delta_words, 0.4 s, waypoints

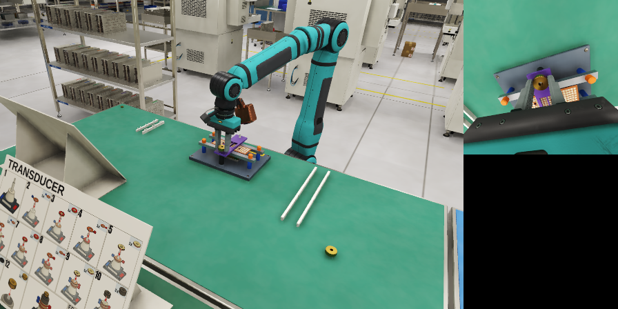R -1 572 1035, -1 100 0, -83 -1 56, 29. Camera 1460, 3 50 86, 100 -6 0

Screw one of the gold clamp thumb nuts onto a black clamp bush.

R right 0 cw 2 close 29
